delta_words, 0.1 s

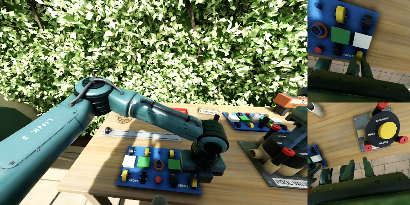R 419 266 191, 0 100 0, 100 0 -9, 26. L 140 404 160, 3 100 -1, 100 -3 -9, 15. Base. Camera 461, 0 53 85, 100 0 0

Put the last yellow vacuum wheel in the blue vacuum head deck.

L down 1 near 1 tipaway 0 close 15 B500500500
